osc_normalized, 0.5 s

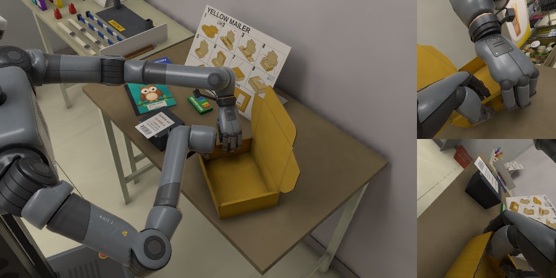R 570 -23 858, 32 -1 -95, 2 100 0, 5, tips 17 37 123, 25 59 124, 6 58 125, -13 56 121. L 634 -31 882, -7 0 -100, 10 100 -1, 17, tips 17 -30 124, 25 -63 125, 6 -63 125, -14 -64 121. Base. Camera 231 -826 1833, 28 64 -72, 92 -40 0

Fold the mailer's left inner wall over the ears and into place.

[0.000, 0.000, 0.000, 0.000, 0.000, 0.000, 1.00, 0.000, 0.000, 0.000, 0.000, 0.000, 0.000, 0.000, 0.000, 0.000, 0.000, 0.000, 0.000, 0.088, 0.090, 0.216, 0.002, -0.114, -0.039, 0.35, 0.000, 0.009, 0.000, 0.004, -0.007, 0.002, 0.000, -0.018, -0.001, -0.001, -0.014, 0.000, 0.000, 0.000, 0.000]
